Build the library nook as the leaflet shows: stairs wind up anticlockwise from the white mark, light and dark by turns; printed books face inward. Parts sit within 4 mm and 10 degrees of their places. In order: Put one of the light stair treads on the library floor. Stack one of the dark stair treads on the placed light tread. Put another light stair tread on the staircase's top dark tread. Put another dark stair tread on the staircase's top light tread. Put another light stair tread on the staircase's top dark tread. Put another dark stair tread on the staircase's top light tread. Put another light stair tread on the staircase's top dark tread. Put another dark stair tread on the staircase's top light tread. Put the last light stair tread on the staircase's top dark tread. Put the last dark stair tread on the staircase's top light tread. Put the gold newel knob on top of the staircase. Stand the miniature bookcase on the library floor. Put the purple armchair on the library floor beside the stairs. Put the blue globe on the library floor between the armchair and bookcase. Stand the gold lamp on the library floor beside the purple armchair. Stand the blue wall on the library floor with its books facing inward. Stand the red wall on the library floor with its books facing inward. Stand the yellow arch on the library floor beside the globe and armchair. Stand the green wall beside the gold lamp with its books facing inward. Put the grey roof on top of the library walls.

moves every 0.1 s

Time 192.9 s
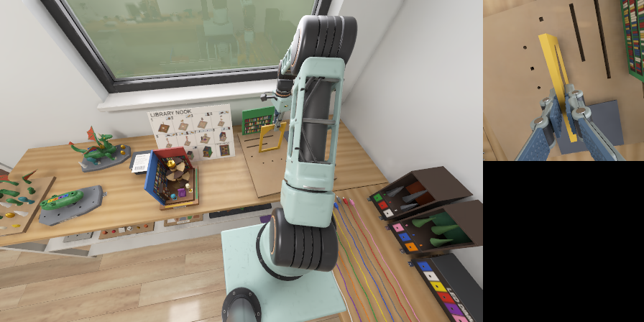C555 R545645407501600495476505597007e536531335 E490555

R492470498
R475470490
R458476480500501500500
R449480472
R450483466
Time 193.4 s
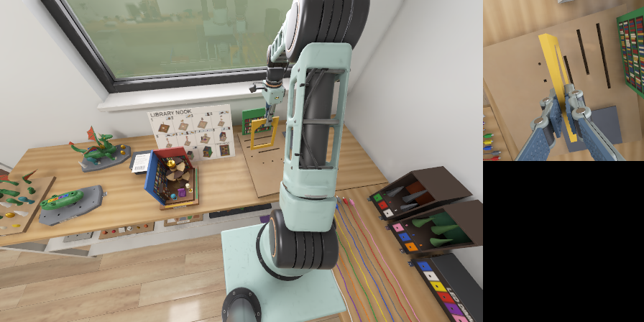C555 R529631400501600496476504597007e529520325 E490555

R453486461500501501500
R454489457
R456492455500501501500
R457495453
R459498452500501500500
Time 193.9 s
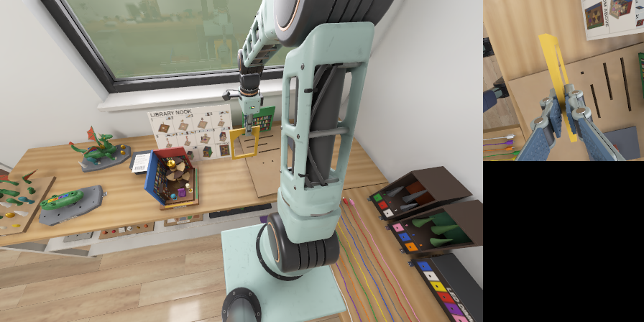C555 R504626376500600498478502597007e521508306 E490555

R460500452500501500500
R459502452
R459504452500501501500
R458506453
R458507454500501500500
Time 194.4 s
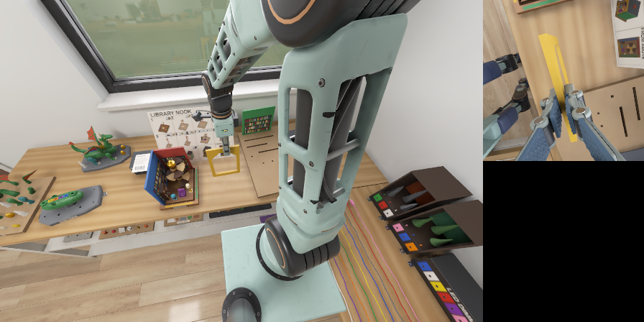C555 R482628350500600499480501598007e517502292 E490555

R456509456
R455510458500501501500
R452512461
R450514465500501501500e474507502
R446515473
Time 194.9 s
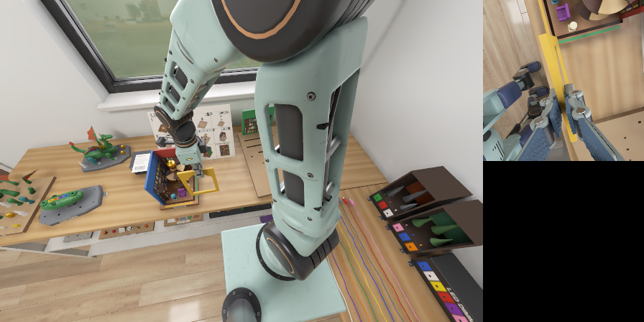C555 R457634328500600500481500598007e507504289 E490555

R444516478500501501500
R446516487
R451515494
R463511499
R475507502501501501500
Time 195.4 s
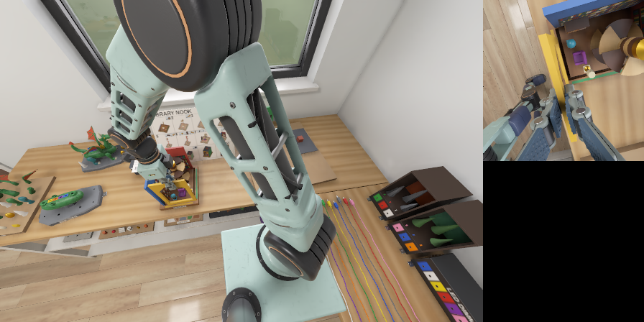C555 R430642321501600500482500598007e489512295 E490555

R488502502
hold
hold
R501500501
hold
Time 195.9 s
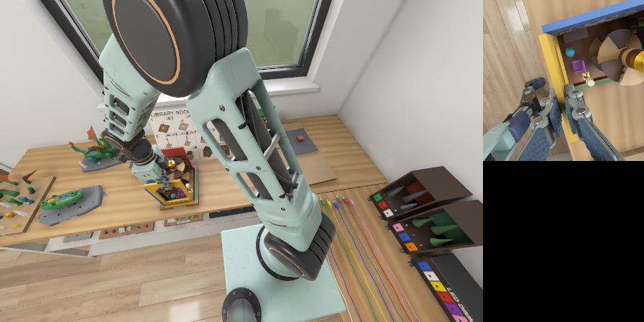C555 R427642322500600501483499599007e487514296 E490555

hold
hold
R498501500499500500500
R497503501
R498507501
R499511500
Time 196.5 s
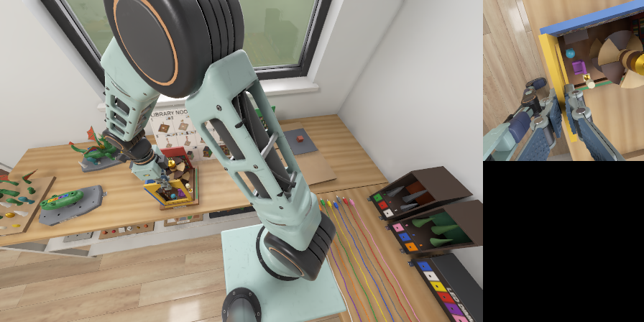C555 R426644322500600500483500599007e486515297 E490555

R500512500500499500500
R500512500
R500508500
hold
hold
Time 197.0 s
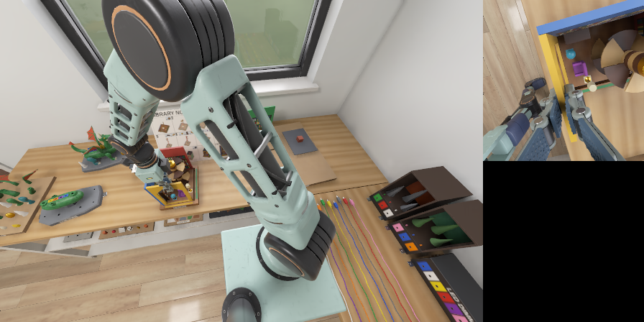C555 R426648322500600500482500598007e484517299 E490555

R499501500500500500510
R499501500500500500503
hold
hold
hold
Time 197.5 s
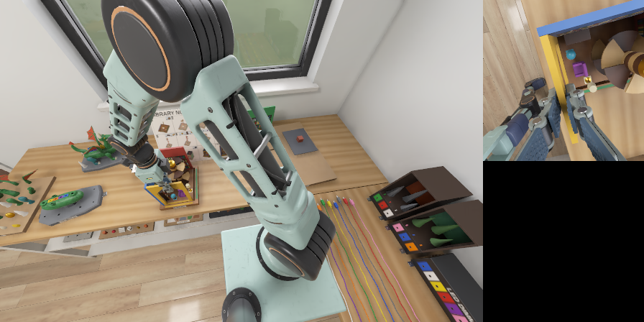C555 R426649322500600500482500598010e484517298 E490555

hold
hold
R500494500
R500487500
R500480500
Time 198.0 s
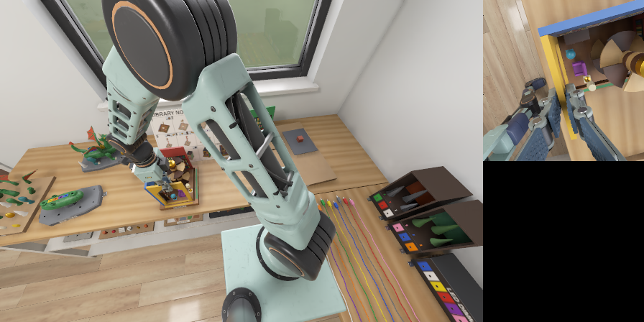C555 R426646322500600500482500598010e485516298 E490555

R500476500
R500474500
R501473500499501500500
R509471504499504500500
R519471509500508499500
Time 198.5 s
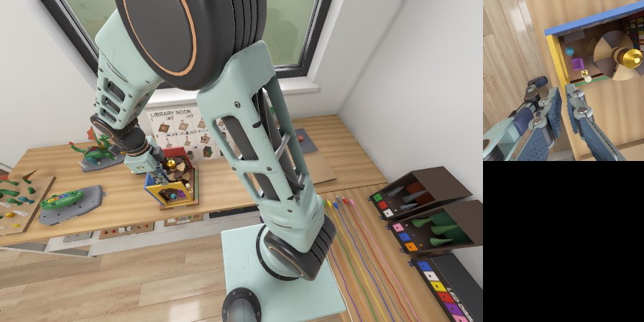C555 R428632323500600499485501599010e493510294 E490555

R529473518500514499500
R534476527500520500500
R536480532499523500500
R534484534499524500500
R531487535500525500500
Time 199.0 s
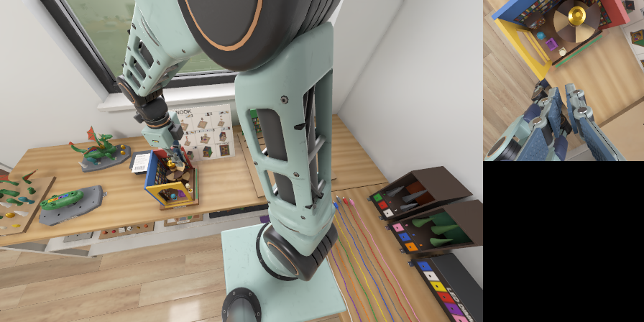C555 R445619337499600499521501598010e504505290 E490555

R530489535500526499500
R529491535500526499500
R528492535500526499503
R526493534500527500500
R526495534500528500505
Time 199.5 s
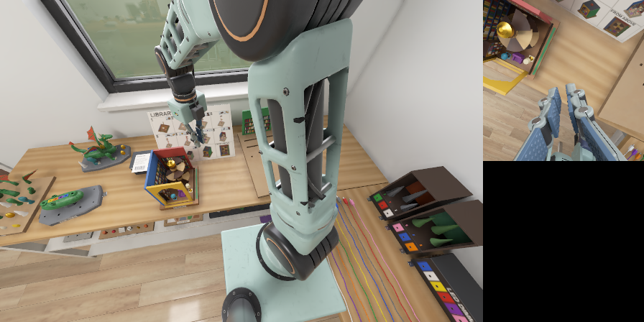C555 R460614356499600498565502576013e508505294 E490555

R525495535500528500500
R524496534500528500503
R525497534501529499500
R525497535501529500503
R524498535500528500500
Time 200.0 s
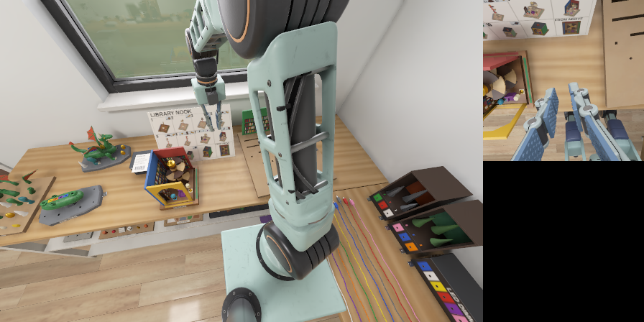C555 R474612375498600499595502532021e508508301 E490555

R524499535500528500500
R523500535501528500503e494511517
R523501535501529500506
R522502535501528500500
R524503536501528500500
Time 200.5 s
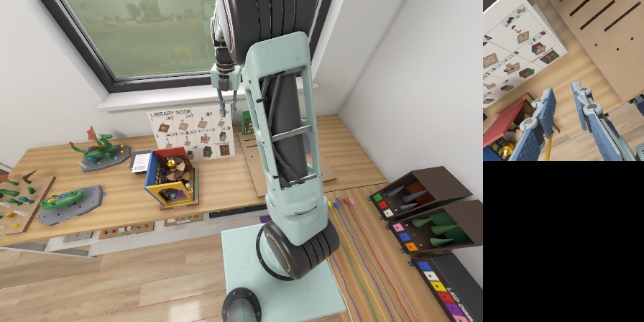C555 R487612394498600500598502478027e506514312 E490555

R524503536501528500500
R523504536500528500505
R523506537501527500500
R524509539501526500500
R524511539501526500500
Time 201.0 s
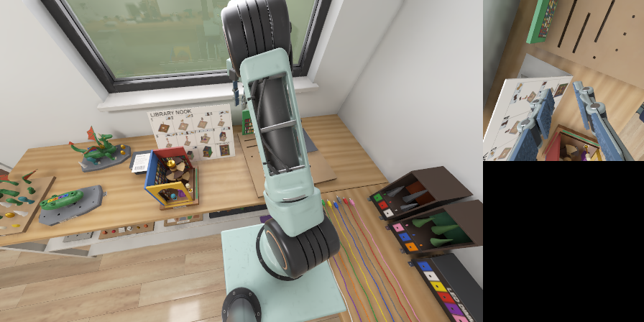C555 R500615414498600501574502433032e506526327 E490555

R524514540501526500500
R523518539501524500500
R523522538501523500500
R520529534502521500500
R515533528502518500500
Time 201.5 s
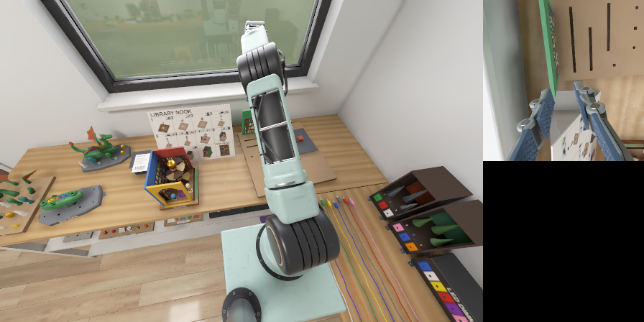C555 R512626434499600502537503407032e512549345 E490555

R508529517501512500500
R504522508501507500500
R501511503501503500500
R500503501501501500500
hold
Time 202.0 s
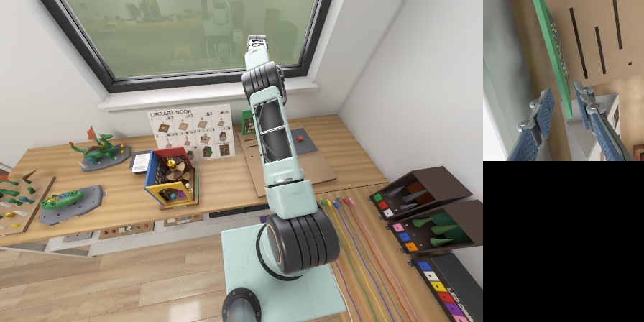C555 R515635439499600503525503403032e514558349 E490555

hold
R500507500
R500514500
R500519500
R500518501
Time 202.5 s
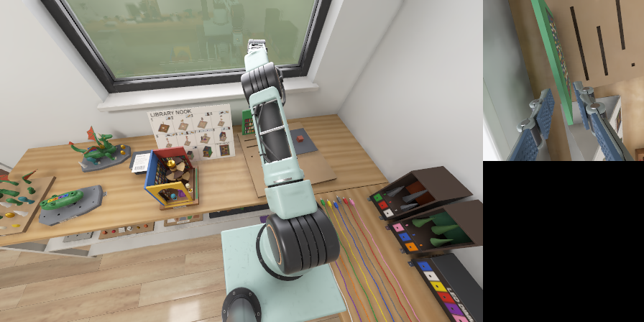C555 R515640439499600503525504403032e514559349 E490555

R500516501
R500512501
R500506500
hold
hold
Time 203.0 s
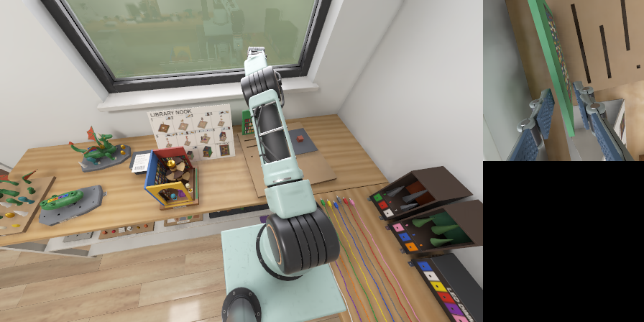C555 R515646439499600504525504403032e513561350 E490555

R500500500500501500468
hold
R500500500500500500500
hold
hold
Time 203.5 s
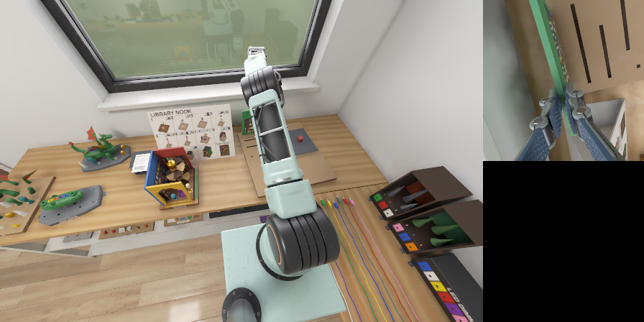C555 R515646439499600503524504403008e513561350 E490555

hold
hold
hold
R500490499
R500479497
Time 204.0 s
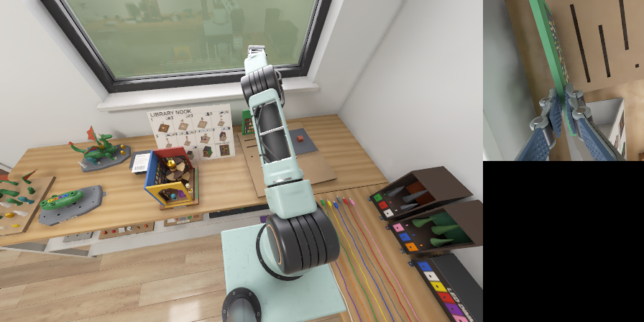C555 R515643438499600503524504403007e513560349 E490555

R501467495
R502462493500499500500
R503466484500493499500
R504474472500485499500
R504480462499478500500
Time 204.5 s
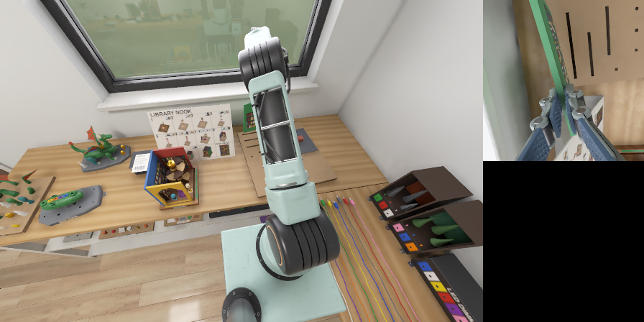C555 R516627429499600504539504408007e512544342 E490555

R504485458499473500500
R504490458499470499500
R503492460498470499500
R502493462498469499500
R501493463499468500500
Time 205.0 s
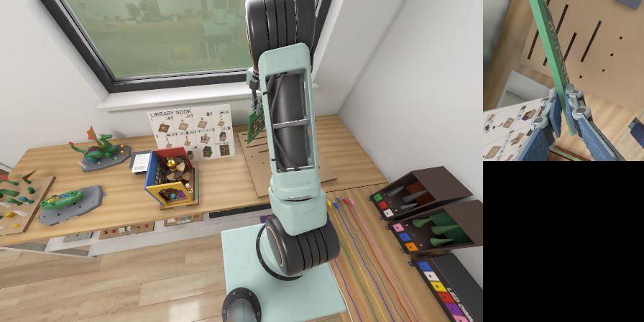C555 R518622408498600503583503444007e514522325 E490555

R500494464499467500500
R498494465499467499500e504481476
R496495467499467499500
R494496468499467499500
R493497469499467500500
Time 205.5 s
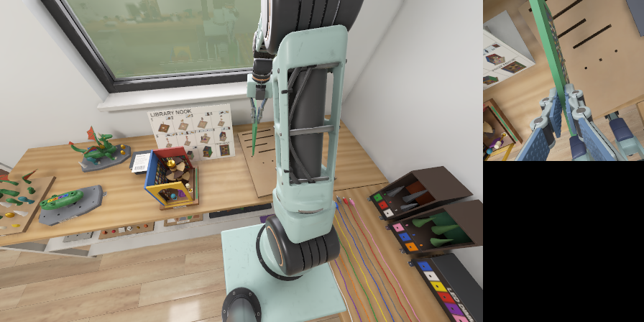C555 R515620389498600500600502503007e517511312 E490555

R491497470499466500500
R488497470499466500500
R485497472500466500500
R484498474500466500500
R482499475500466500500
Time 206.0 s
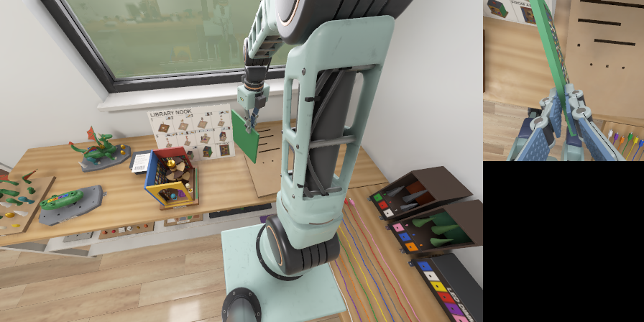C555 R508619374499600499578502563007e520505300 E490555

R480500477500465500500
R478500479500465500500
R476501481500466500500
R474502483500466500500
R473502486500466500500
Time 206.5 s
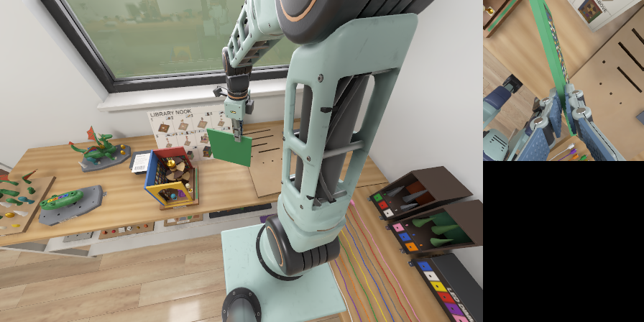C555 R495619363500600499523501597007e520503294 E490555

R472502488500466501500
R471504490500466501500
R470504491500467501500
R469505493500466501500
R469505495500466501500
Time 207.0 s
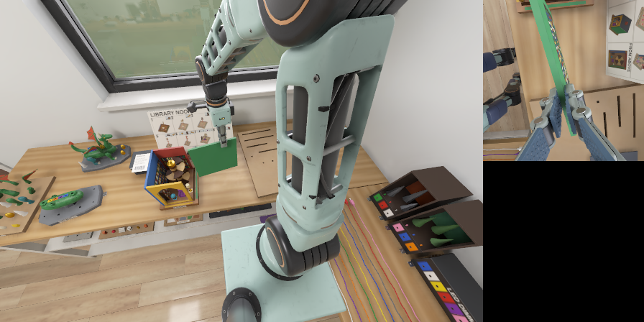C555 R479622359501600499460501592007e517504296 E490555

R468506496500467501500
R468506497501467501500
R467507498501467501500
R466508500500468501500
R464510501499468501500
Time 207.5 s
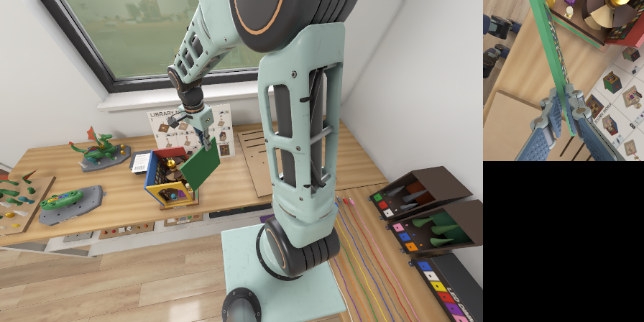C555 R461626358501600500414501551007e511508303 E490555

R463511502500468501500
R463513502500468501500
R463515502500470502500
R463518502500472502500e480518519
R466518502500476501500
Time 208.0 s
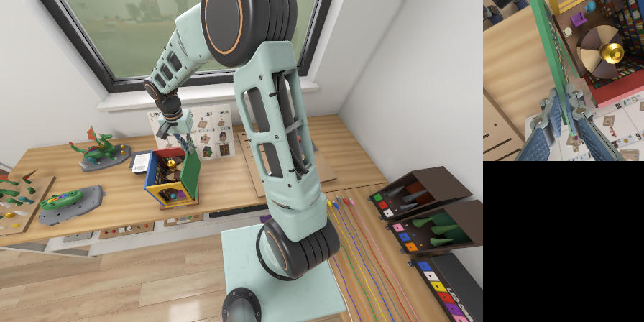C555 R441635359500600500400500497007e502517314 E490555

R474516500500482501500
R484513500500489501500
R493507500500495501500
R498501500
hold
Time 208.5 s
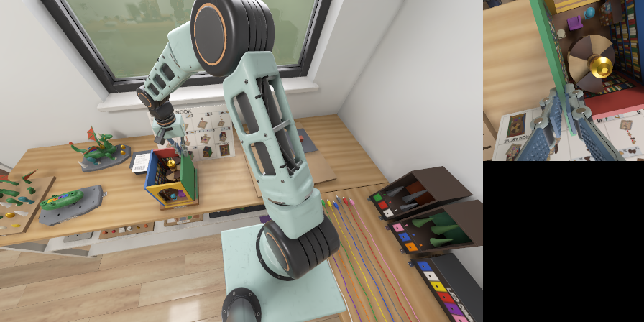C555 R435639359500600500401500483007e497522319 E490555

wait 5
R500499499
hold
hold
hold
R501500499
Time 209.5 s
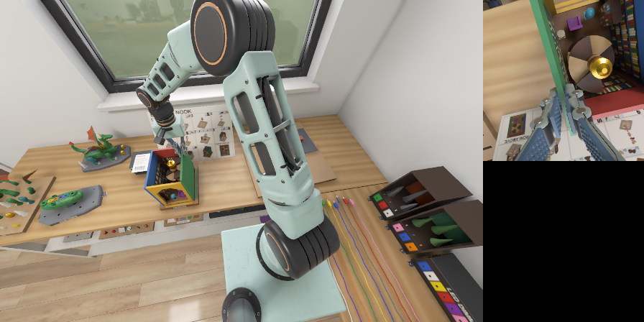C555 R435639359500600500401500483007e497522318 E490555

R501502499
R501506499
R500510500
R499512500500500499500
R499512499
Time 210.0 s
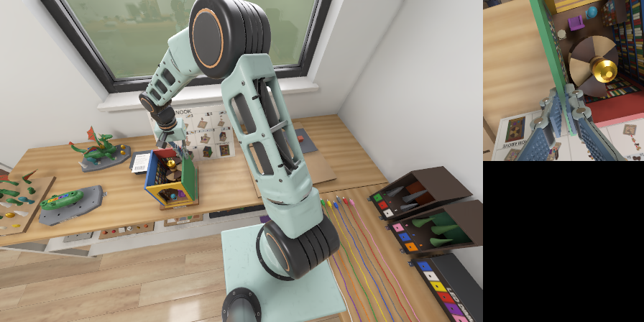C555 R435644358500600500401500483007e496524319 E490555

R499507499
hold
hold
R500501499500500500510
hold
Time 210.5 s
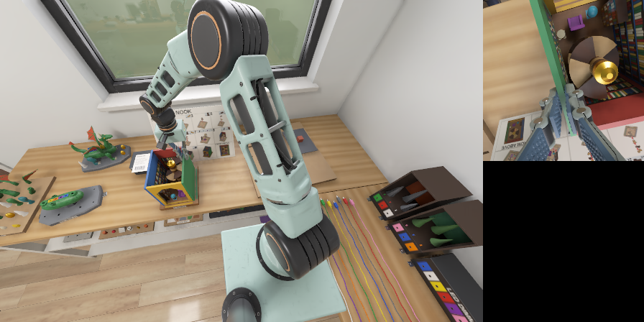C555 R435645358501600500401501483011e495524320 E490555

hold
hold
hold
R500500501500500500493
hold
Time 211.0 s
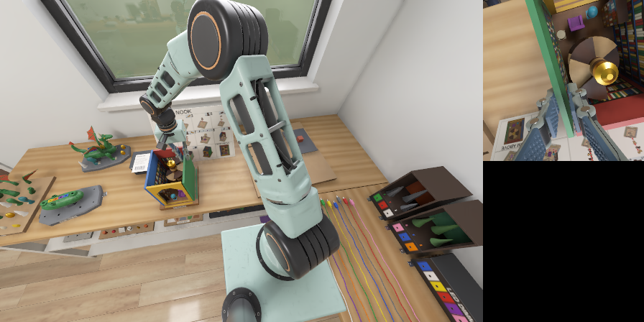C555 R435645358501600500401501483011e495524320 E490555

hold
hold
hold
hold
R500495500
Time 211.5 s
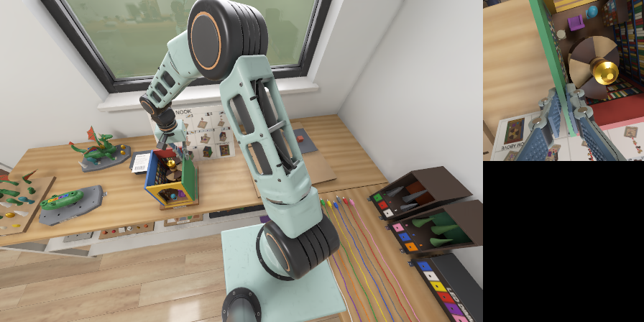C555 R435645358501600500401501483011e495524320 E490555

R500488499
R500482500
R500479500
R500476500
R502475502
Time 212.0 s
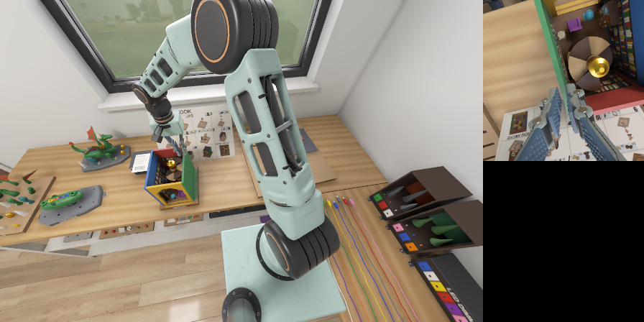C555 R435634358500600501401500483011e498521317 E490555

R512478512500502500500
R525484524501505500500
R539492530501509500500
R549499529501511500500
R554504527501512500500
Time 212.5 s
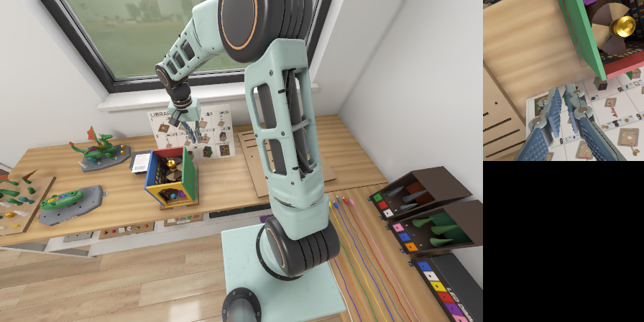C555 R453629371500600502400500497011e507517316 E490555

R554506525501513500500
R553508524502514500500
R553509522502514499503
R553509521502515499500
R551509521502516499506
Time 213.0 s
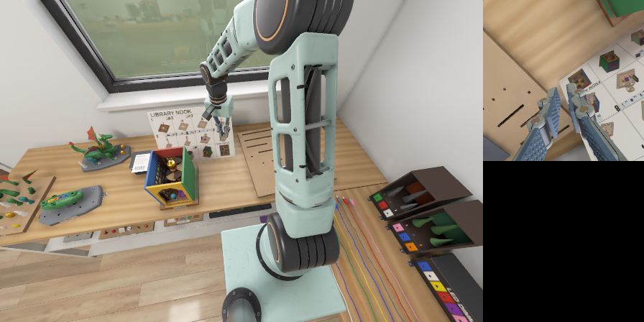C555 R482633384501600505403500524015e518515317 E490555

R552510521502517499500
R552511520502516499506e510503506
R552512520502516499500
R551512519502517499506
R550512519502517499500
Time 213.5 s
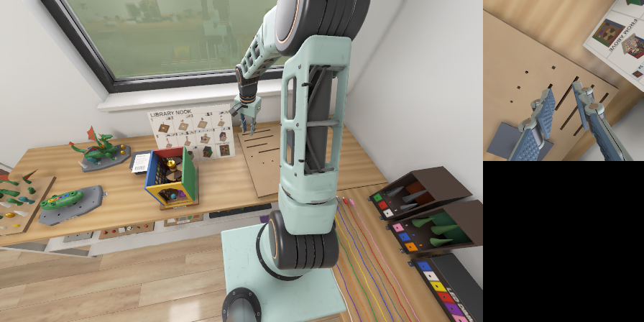C555 R510640394504600507415500553030e525517321 E490555

R550512519502517498506
R551514518502517498500
R551514519502517498505
R552515518502516498500
R552515518502516498506
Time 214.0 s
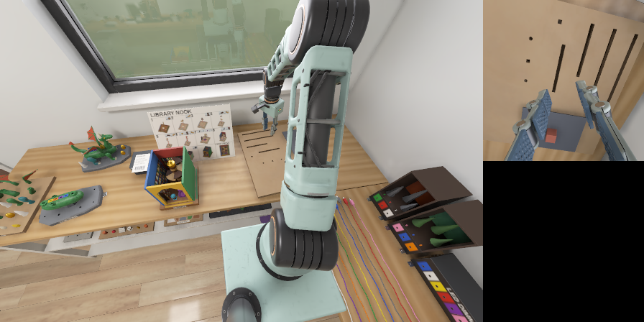C555 R538647404509599507436500577042e533524328 E490555

R551516518502516498500
R551517518501515498500
R552518518501515498500
R552519518502514498500
R553522518502513498500e517531518
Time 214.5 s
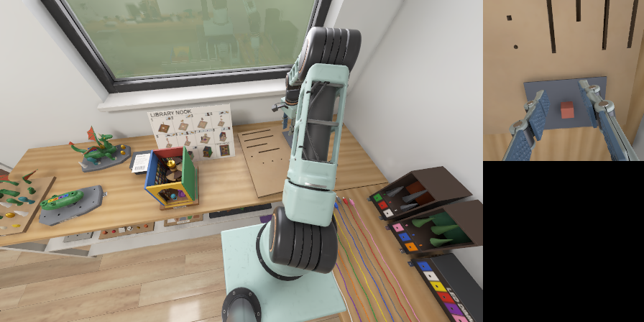C555 R566657414514599506460501591046e542537338 E490555

R551524517501512499503e518535518
R547526516501510499503
R540526513501508499503
R528523509501506498500
R515518505501504499500
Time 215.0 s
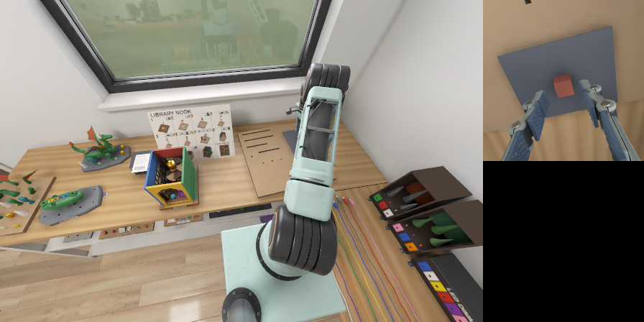C555 R587670421516599504475501597049e551556346 E490555

R505510502
R501503501
hold
hold
hold
hold
